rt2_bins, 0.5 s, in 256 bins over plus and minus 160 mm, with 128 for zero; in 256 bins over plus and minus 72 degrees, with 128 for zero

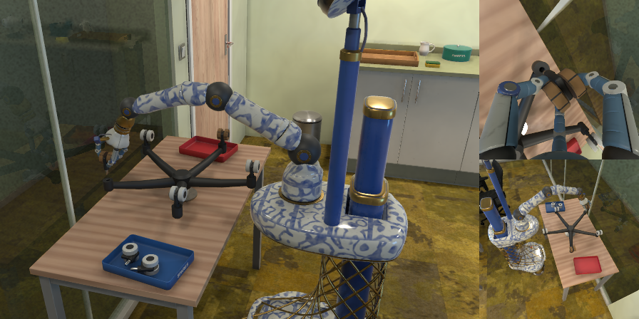R 787 38 205, 47 -5 -88, 46 -84 29, 44, tips 0 -27 146, 31 19 145, -24 15 146. Base. Camera -90 1414 967, 23 -87 -44, -97 -26 1

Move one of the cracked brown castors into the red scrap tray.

0 128 126 132 128 128 128 202 128 128 128 128 128 128 128 128 128 128 128 128
